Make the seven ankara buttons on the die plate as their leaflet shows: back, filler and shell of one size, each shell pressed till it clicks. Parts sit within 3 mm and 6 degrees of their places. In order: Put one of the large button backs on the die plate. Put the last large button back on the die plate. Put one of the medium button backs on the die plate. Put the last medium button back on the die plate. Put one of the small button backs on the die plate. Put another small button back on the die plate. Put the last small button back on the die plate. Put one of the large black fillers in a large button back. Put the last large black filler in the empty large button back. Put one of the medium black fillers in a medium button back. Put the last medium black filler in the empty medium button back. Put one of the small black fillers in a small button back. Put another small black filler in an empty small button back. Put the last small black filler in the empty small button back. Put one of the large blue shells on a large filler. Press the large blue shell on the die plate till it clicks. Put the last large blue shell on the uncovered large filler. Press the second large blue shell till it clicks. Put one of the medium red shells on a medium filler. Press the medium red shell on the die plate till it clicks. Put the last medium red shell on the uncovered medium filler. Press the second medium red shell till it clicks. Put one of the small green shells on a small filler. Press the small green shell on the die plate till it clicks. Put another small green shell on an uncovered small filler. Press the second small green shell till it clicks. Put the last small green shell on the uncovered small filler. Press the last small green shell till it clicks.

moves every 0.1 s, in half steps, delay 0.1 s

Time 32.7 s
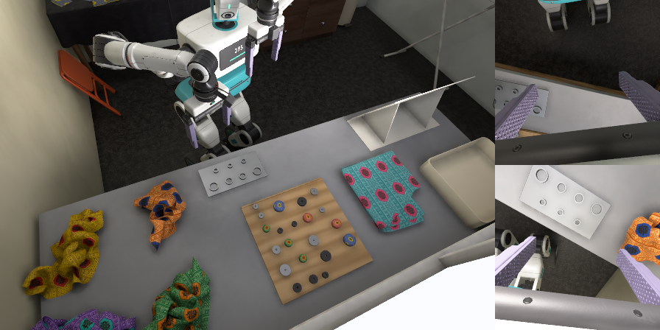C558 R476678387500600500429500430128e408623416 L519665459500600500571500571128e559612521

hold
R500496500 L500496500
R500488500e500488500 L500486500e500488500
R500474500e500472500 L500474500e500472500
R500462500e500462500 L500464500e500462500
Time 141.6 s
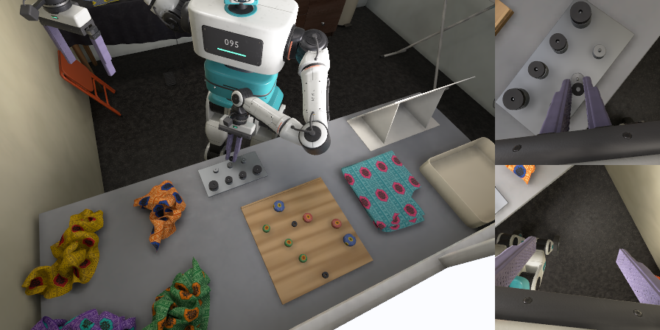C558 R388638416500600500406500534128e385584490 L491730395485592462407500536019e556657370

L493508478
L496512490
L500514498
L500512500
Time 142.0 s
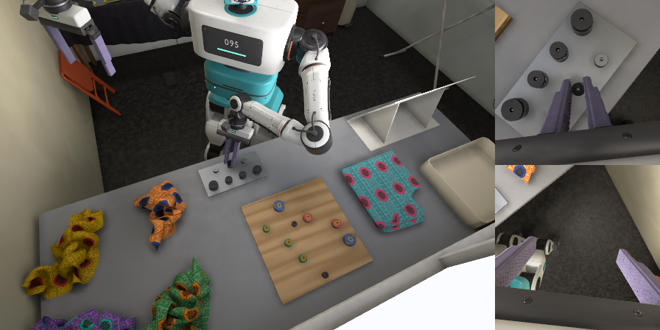C558 R388638416500600500406500534128e385584490 L490732392486592462407500536019e557657370

L500510500
L500510500
hold
L500506500500500500500
hold
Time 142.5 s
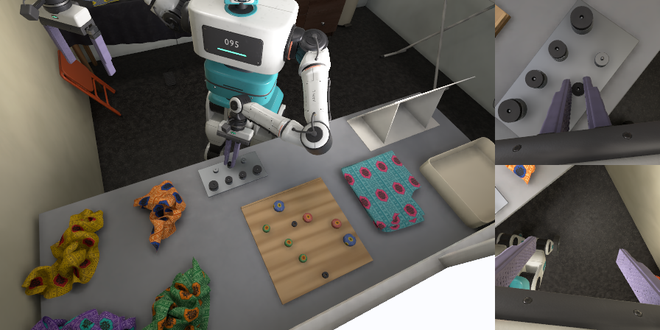C558 R388638416500600500406500534128e385583490 L490733392485591462407500536019e557658370

hold
L500506500500500500510
hold
hold
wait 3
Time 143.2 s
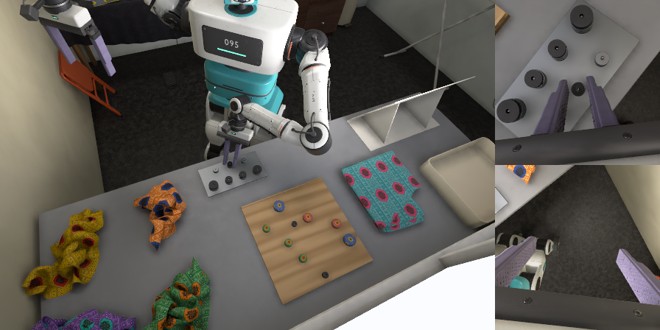C558 R388638416500600500406500534128e385584490 L490734392485591462407500536029e557659371

L500488500
L500470500
L504458496
L510456490e512466490
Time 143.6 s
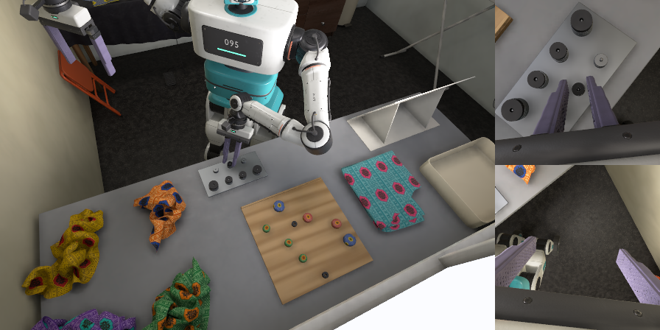C558 R388638416500600500406500534128e385584490 L490730392485591462407500536029e557657370

L523466477502498498503
L539486459504498498500
L556498444506498498500
L564500434506496498500
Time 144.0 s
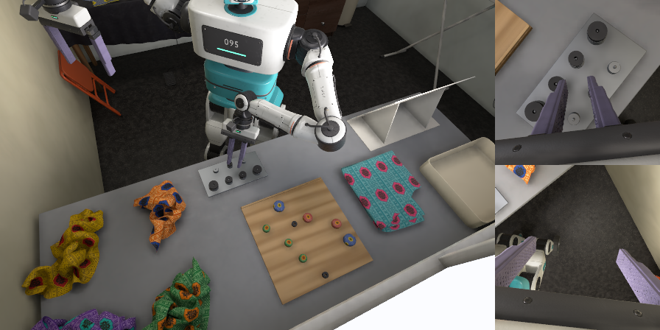C558 R388638416500600500406500534128e384583490 L497724385486592464406500535032e565651369

L568502432504496498500
L568502430504496498500e597468529
L570500430506496498500e589466535
L568500430506496498500e579470537
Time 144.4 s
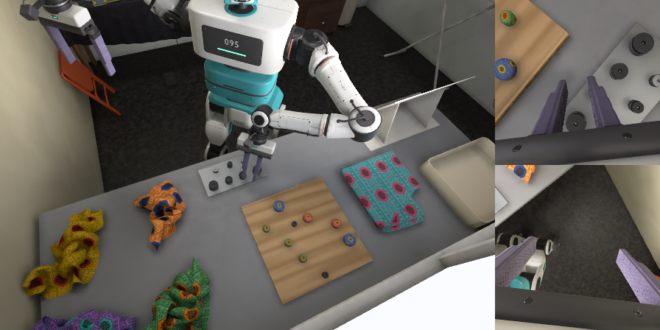C558 R388638416500600500406500534128e384583490 L513724368489594468405500532032e593642376

L568502430504496498500
L568500430504498498500
L568500430504498498500
L568500430504496498500
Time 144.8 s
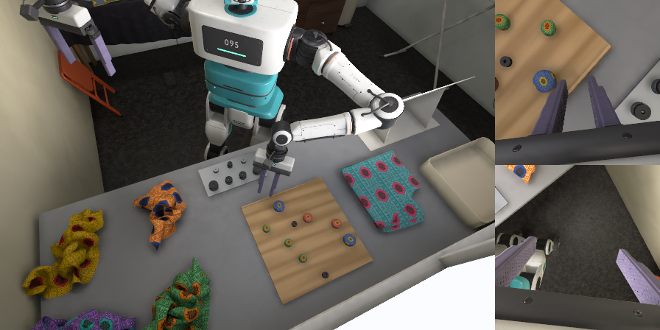C558 R388638416500600500406500534128e385584490 L527724355490595471405499531032e604639382

L570500430504496498500
L570500430506496496500
L566504432
L560512438504496498500e510494508
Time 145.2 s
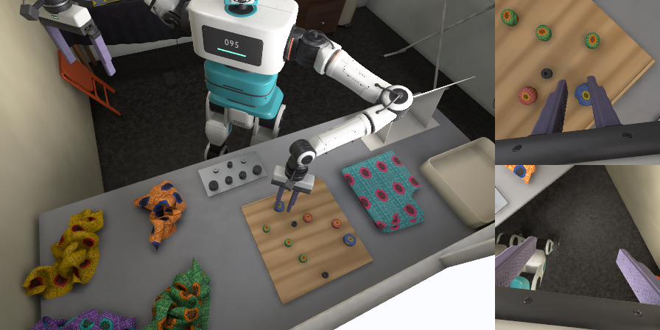C558 R388638416500600500406500534128e385584490 L544725338492596475404500528032e612638389

L550522452e500496500
L535530463502498498500
L521528479
hold
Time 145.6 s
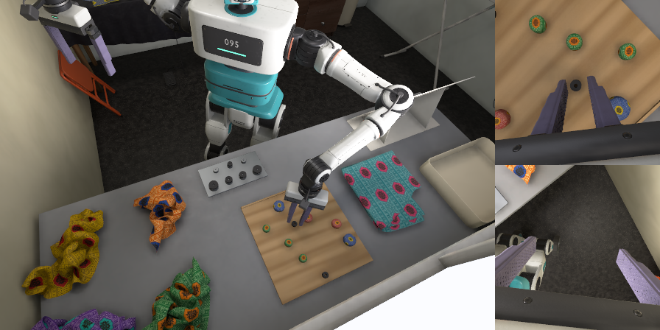C558 R388638416500600500406500534128e384584490 L552730329493597477404500526032e611638389

L502502498
hold
hold
L500520502
L500538502
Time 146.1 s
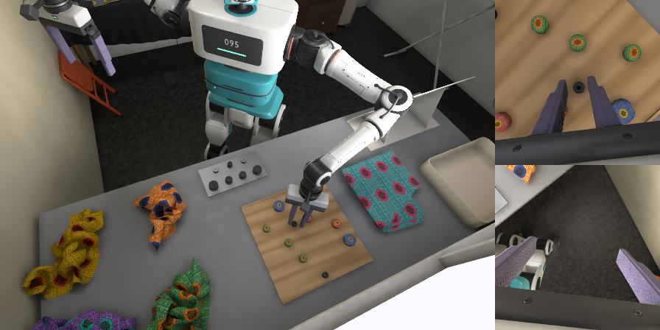C558 R388638416500600500406500534128e384584490 L552731329494597477403500526032e611638389

L500534502
L500518500
hold
hold
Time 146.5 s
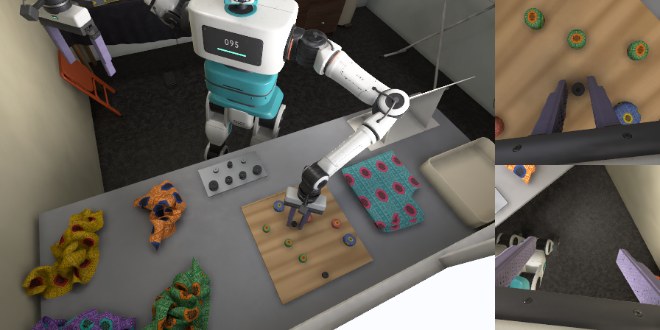C558 R388638416500600500406500534128e385584490 L552737329494597477403500526032e610640388

L500500500500500500481
hold
hold
hold
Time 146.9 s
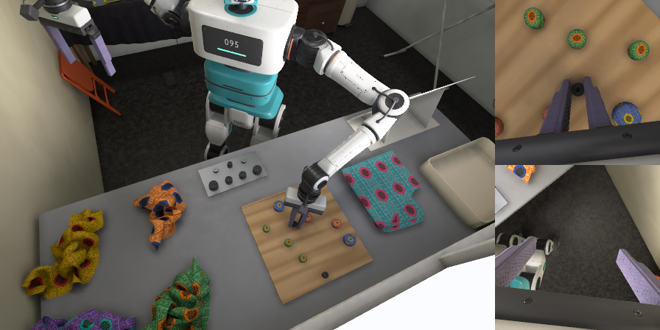C558 R388638416500600500406500534128e385584490 L552737329494597477403500526020e610640388

L500496500
L500478500500500500492
L500460500
L494456508
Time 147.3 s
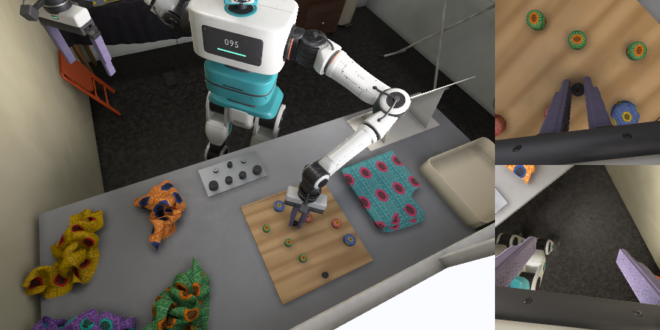C558 R388638416500600500406500534128e385584490 L552734329494597477403500526020e610640388

L485464522
L473480543500502500500
L460494565500504500500
L449500580
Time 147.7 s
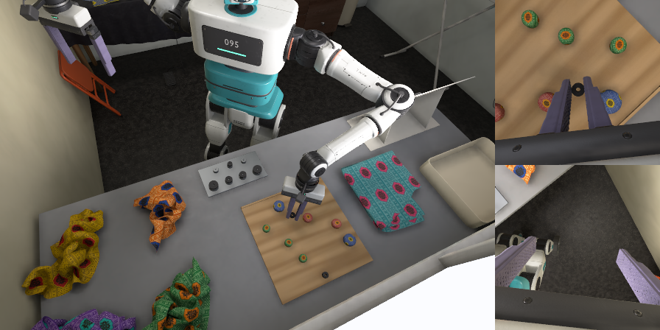C558 R388638416500600500406500534128e385584490 L546728338493597476404500528020e612638390

L443500588502504500500
L441500592502504500500e485500483
L441500592502504500500e477504477
L443500592500504500500e467506471
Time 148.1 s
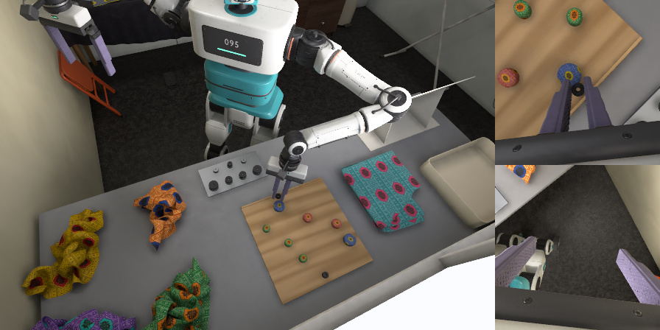C558 R388638416500600500406500534128e385584490 L534727358493597477405500530020e609639387

L443502592500504500500e457514467
L441500590502504500500e447520462
L441502592502504500500e433524458
L441502592500504500500e419526455
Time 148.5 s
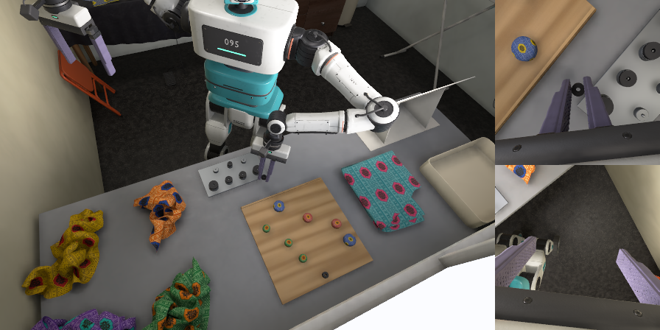C558 R388638416500600500406500534128e385583490 L522728375492597477405500532020e601642381

L443502592500504500500
L445502584502504500500
L452506574
L464512557502502500500
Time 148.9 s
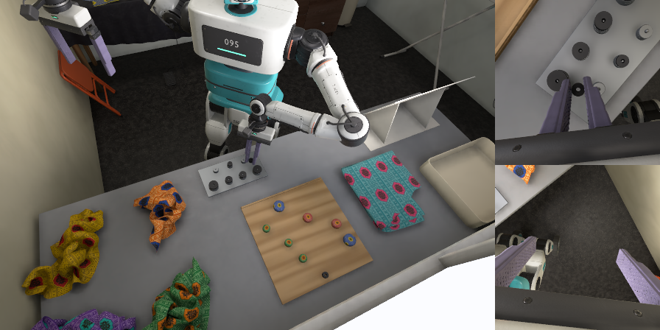C558 R388638416500600500406500534128e385583490 L509728396492597477406500535020e577651371

L477514539
L489508520500502502500
L496502506
hold
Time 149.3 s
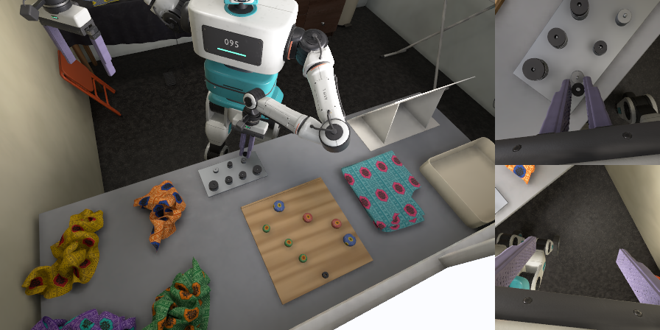C558 R388638416500600500406500534128e384583490 L506730402491597477407500536020e570655371

L500500500
L500500498
L494502486
L489504474e500484496
L491508478e500490498
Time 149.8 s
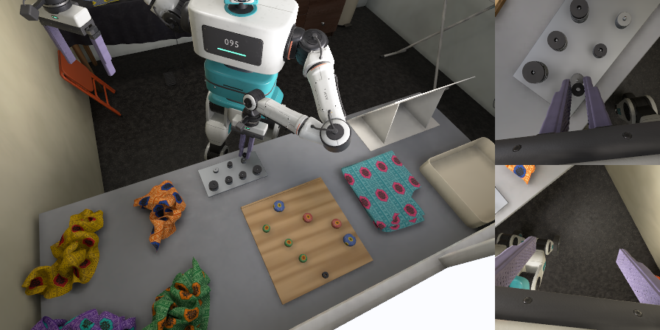C558 R388638416500600500406500534128e384584490 L505731399491597477407500536020e571653370

L496510490
L500512496
L500512500
L500512500
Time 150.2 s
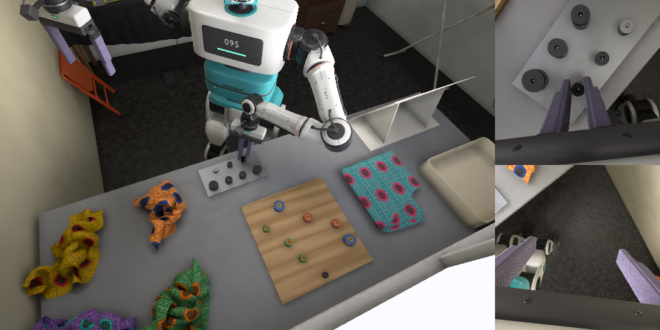C558 R388638416500600500406500534128e384583490 L504733397491597478407500536020e571654371

L500510500
hold
hold
L500504500500500498510
hold
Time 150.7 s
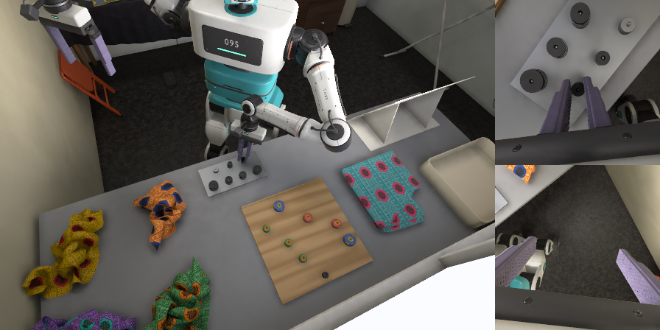C558 R388638416500600500406500534128e384583490 L504734397491597477407500536020e571655371

hold
hold
hold
hold
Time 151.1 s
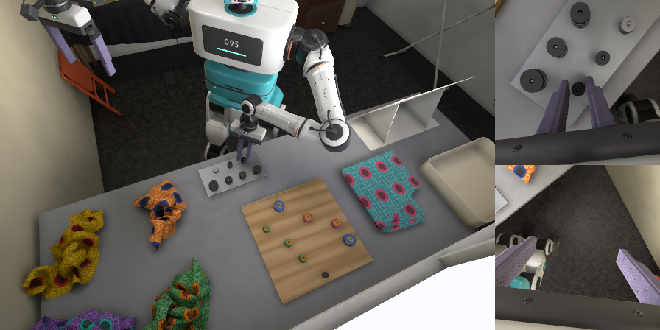C558 R388638416500600500406500534128e384584490 L504734397492597477407500536030e571655371

L500490500
L500470500
L500458494
L502456486500498500500
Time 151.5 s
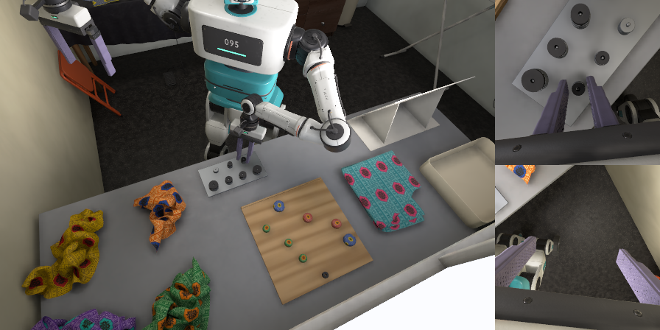C558 R388638416500600500406500534128e384583490 L504730397491597477407500536030e571652370

L509466464498496502503
L518484437e550466508
L527496417498496500500
L535500405496494500500
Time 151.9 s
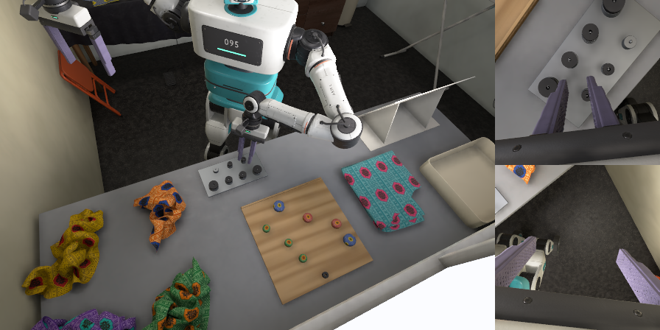C558 R388638416500600500406500534128e384583490 L507724387491597476406500535033e581645371

L539500401496494502500
L543500399496494502500
L549500402496494502500
L553500404494494500500e551484528
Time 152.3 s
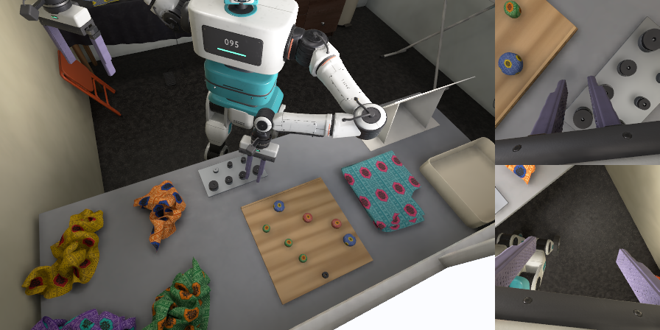C558 R388638416500600500406500534128e384584490 L516725366492596474405500530033e596642378

L553498404494494500500e541480523
L555500406494492502500
L559500408496492502500
L561498410496494500500
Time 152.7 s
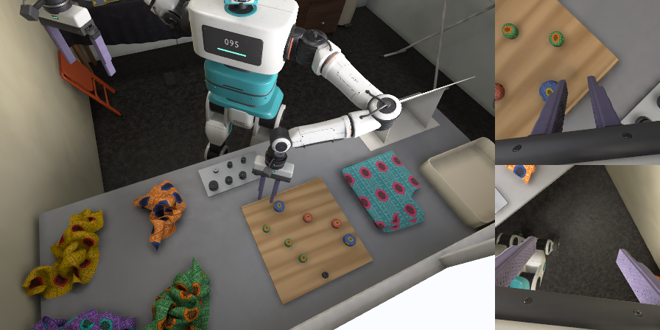C558 R388638416500600500406500534128e384584490 L528725345492595470403500525033e604639383

L561498410494494500500
L561500412494494502500
L565500412496494502500
L567500412496494500500
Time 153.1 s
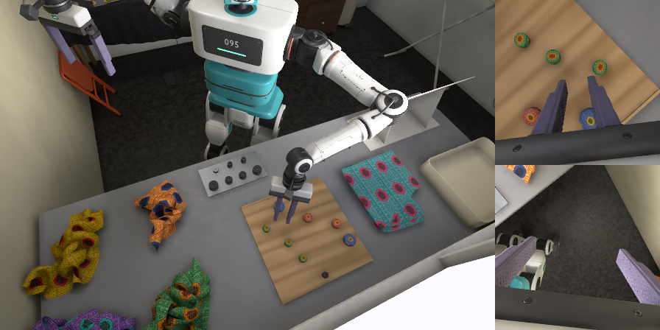C558 R388638416500600500406500534128e384584490 L540724328493594467402500521033e607639385

L567500414494494500500e498494498
L565498414494494502500
L567498414494494502500
L569500416494492500500
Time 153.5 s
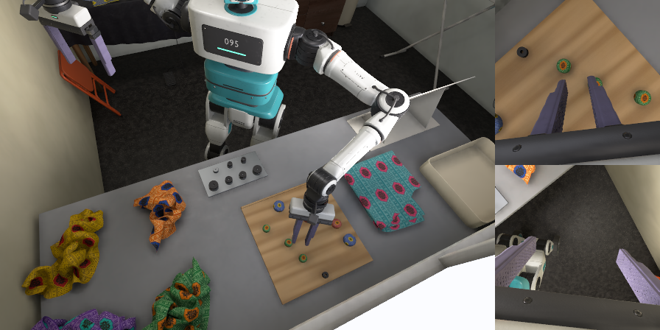C558 R388637416500600500406500534128e384583490 L555724309494593464401500517033e607638385

L567504420494494500500
L560512426496494500500
L552520440496494500500
L535528457
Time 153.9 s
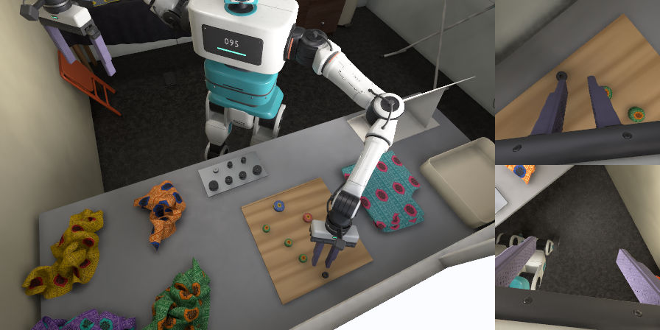C558 R388638416500600500406500534128e384583490 L571726290495592461401500512033e602642381

L521526475
L506514490
L502502498
hold
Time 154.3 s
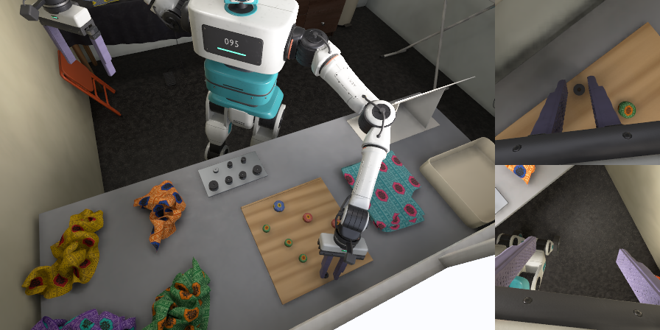C558 R388638416500600500406500534128e384583490 L575730285495592460401500511033e599644380

hold
L500522500
L500540500
L498534500
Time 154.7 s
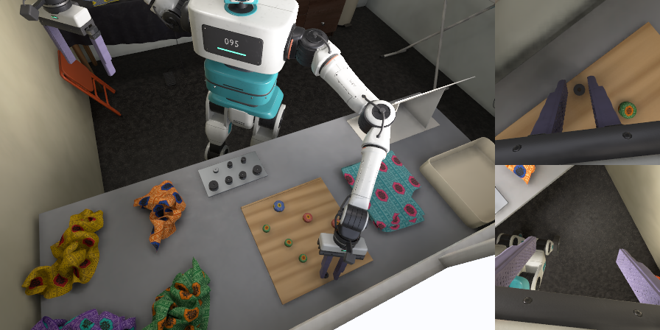C558 R388638416500600500406500534128e384583490 L575732285496592460401500511033e599645380

L500518500
hold
hold
L500500500500500500481
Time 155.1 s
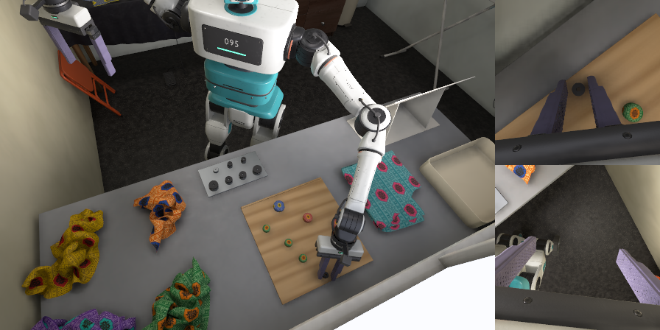C558 R388638416500600500406500534128e384583490 L575737285496591460401500511033e597647379

L500500500
hold
hold
hold
hold
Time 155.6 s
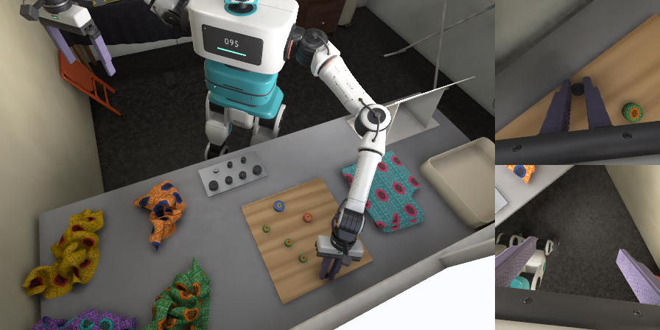C558 R388638416500600500406500534128e384583490 L575737285496591460401500511019e597647379

L500496500
L500478500500500500493
L498460502
L494456508
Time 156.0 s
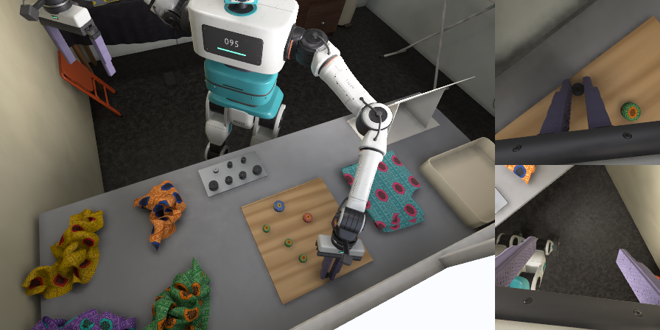C558 R388638416500600500406500534128e384583490 L574732285496591460401500511019e599645380

L485464518
L467480537500502500500
L448494554500504500500e527482519
L438500568500506500500e522484513
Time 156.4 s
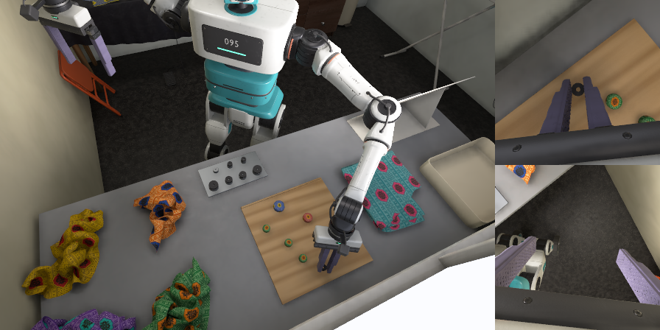C558 R388638416500600500406500534128e384583490 L567727293495591459401501512019e604641383

L429500576502506502500
L427500580502506502500
L427502580502506500500
L427502578502506500500
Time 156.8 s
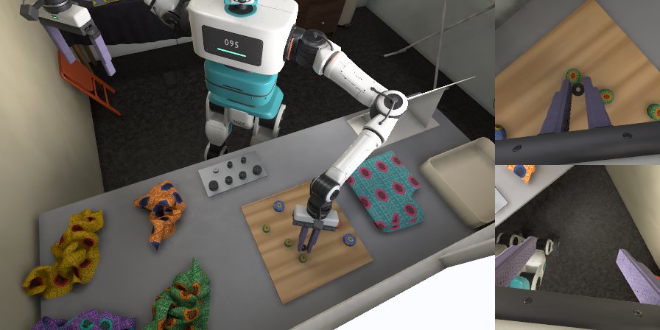C558 R388637416500600500406500534128e385584490 L552727310493591459401500517019e607640386

L427502578502506500500
L427502580500506500500
L427500580500506500500e484502487
L427500578502506500500e477500481
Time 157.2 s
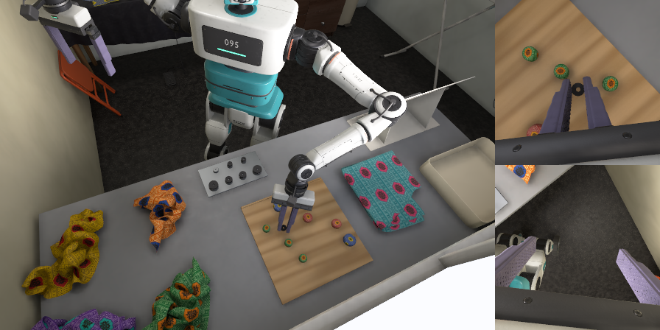C558 R388637416500600500406500534128e385583490 L536727327492591460402500521019e606641384

L427500578502506500500e469504477
L427502578500506500500
L427500578500506500500
L427500578502506500500
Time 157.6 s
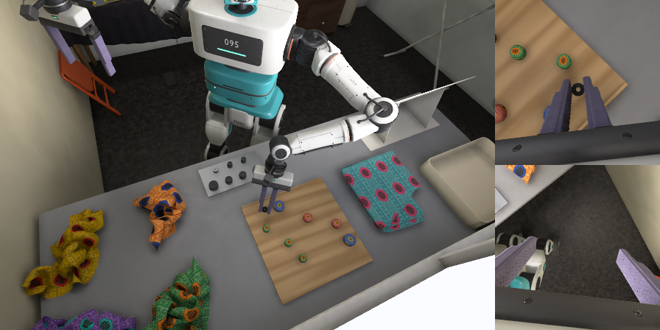C558 R388638416500600500406500534128e385583490 L520727344490591460403501525019e598643379

L427500580502506500500e439512468
L427502578500506500500
L427500578500506500500
L427500578502506500500
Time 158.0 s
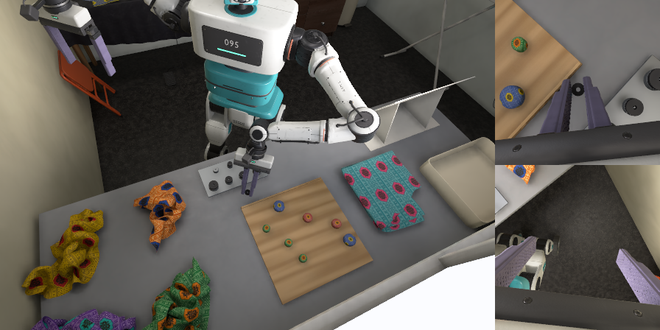C558 R388638416500600500406500534128e385584490 L506727359489591461404501529019e587645374

L427500580502506500500
L427502580500506502500e404520485
L429502578500506502500e400520493
L434502572
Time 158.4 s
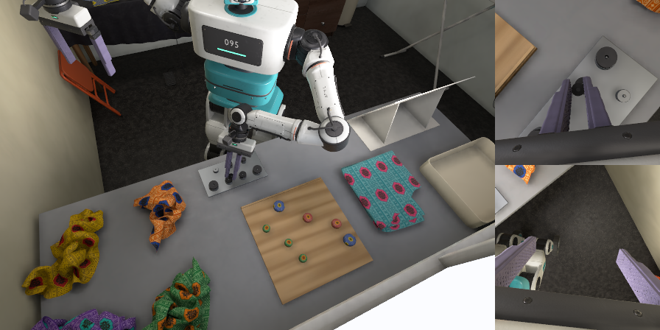C558 R388637416500600500406500534128e385583490 L488727378486591462406500534019e562652369

L442506564502504500500
L456512549500504500500
L469512531500504500500
L483508515
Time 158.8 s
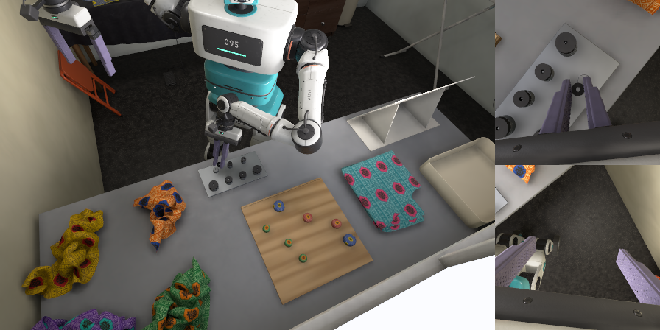C558 R388638416500600500406500534128e385583490 L479729388486591462407500536019e550656370

hold
hold
hold
L494502486
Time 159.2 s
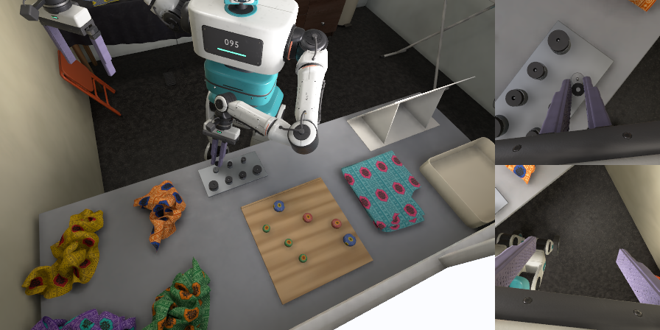C558 R388638416500600500406500534128e385584490 L477730390485592462407500536019e547657371

L489504474
L491506478
L496510490
L500512498
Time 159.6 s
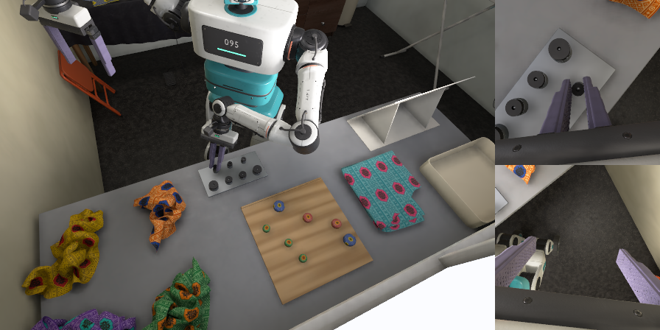C558 R388638416500600500406500534128e385584490 L476731385485592463407500536019e548657371

L500512500
L500512500
L500510500
L500506500
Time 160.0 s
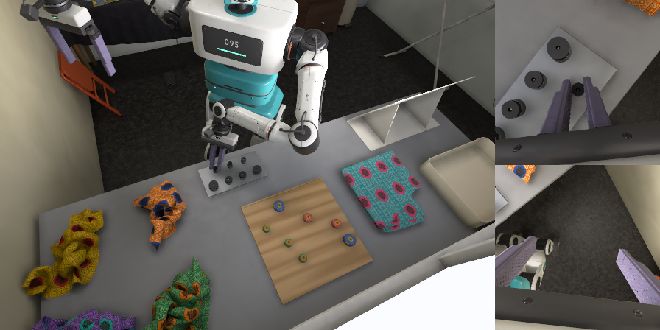C558 R388638416500600500406500534128e385583490 L476733385485591462407500536019e548659371

hold
hold
L500504500500500500510
hold
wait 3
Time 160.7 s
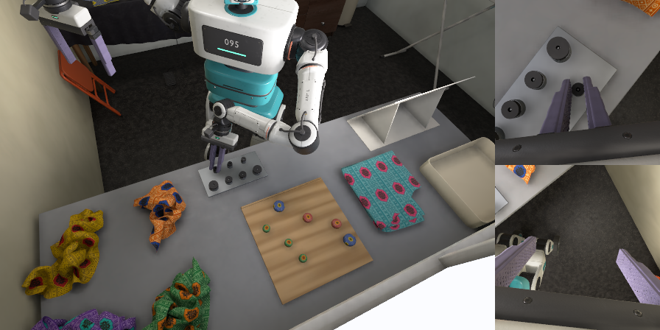C558 R388638416500600500406500534128e384584490 L476734385485591462407500536029e548659371

L500502500
L500490500
L500470500
L504458496e502472492
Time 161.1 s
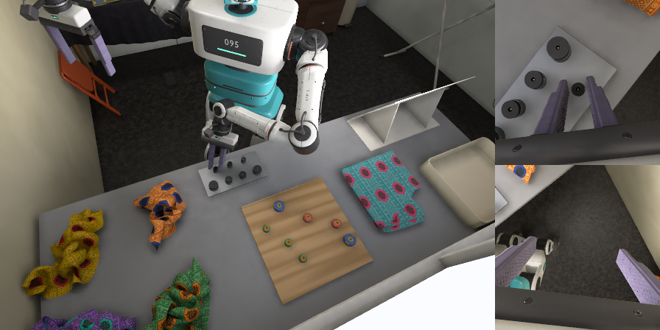C558 R388638416500600500406500534128e385584490 L476732385485591462407500536029e548659371

L512456492
L531466481502500498527
L555486466504500498500
L574498454506498498500
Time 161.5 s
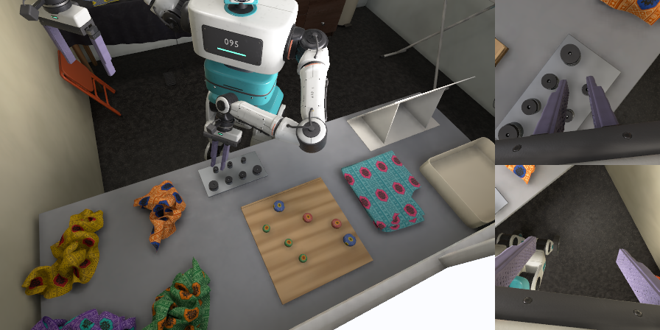C558 R388638416500600500406500534128e384583490 L483724381486592463407500536029e557652369

L586502447508500496500
L592500443508500496500e616470514
L592500443506500498500e613468524
L592502443506500498500e607474534
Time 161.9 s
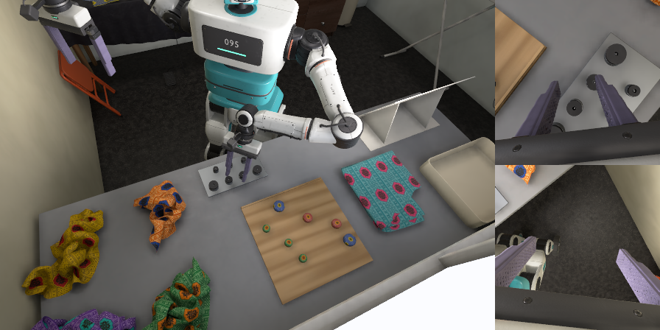C558 R388638416500600500406500534128e384583490 L502724369487594468407500536056e582646372

L594502443506500496500e599474539
L594502443508500496500
L592500443508500496500
L588504445506498496500
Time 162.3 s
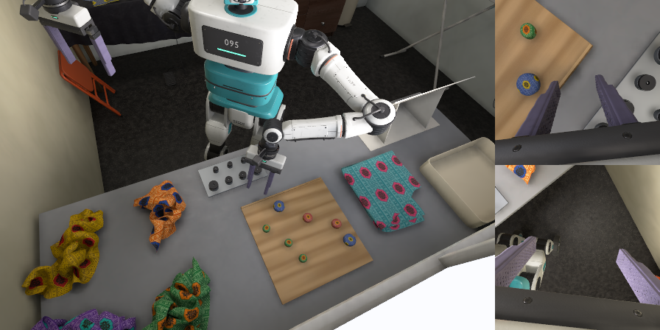C558 R388638416500600500406500534128e385584490 L522725357489596474407499537056e602641382

L582512449504498496500
L567522458504500498500
L549530470504500498500
L529528483
